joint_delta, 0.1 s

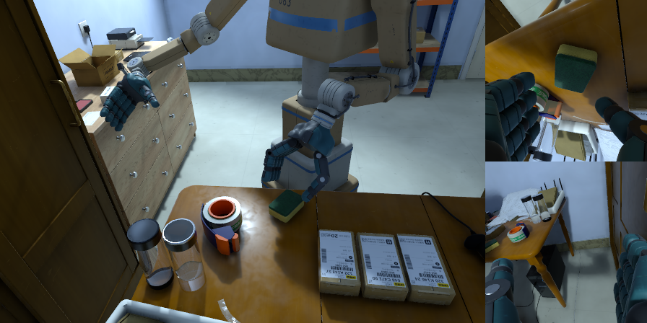R joints 24 37 40 115 -78 1, 599 -352 150, 49 83 -26, 78 -55 -29, 156, tips 0 -96 181, 43 93 184, 14 93 184, -14 93 184, -43 93 184. L joints -22 5 126 8 -67 -70, 403 291 97, 61 1 -79, -31 92 -23, 88, tips 0 58 180, 43 -55 184, 14 -55 184, -14 -55 184, -43 -55 184. Torso joints 608. Camera 882 791 688, -44 -67 -59, -80 59 -7

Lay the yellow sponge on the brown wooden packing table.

L487501573500439508501t500501500
